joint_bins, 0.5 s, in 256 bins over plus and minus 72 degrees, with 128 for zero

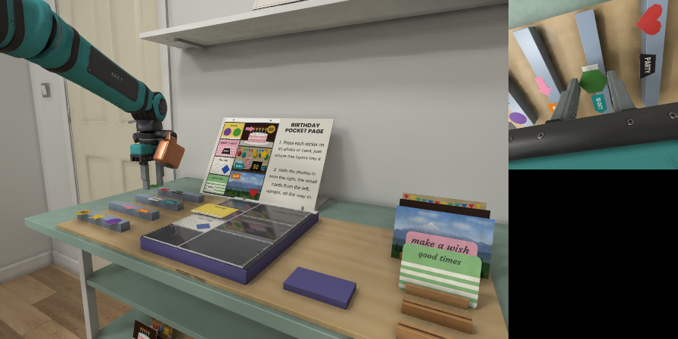R joints -4 12 97 0 72 110, 762 54 76, 0 0 -100, 96 -28 0, 39. Camera -8 -464 288, 95 26 -19, 26 -97 0

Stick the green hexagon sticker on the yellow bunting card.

145 122 136 128 126 111 85
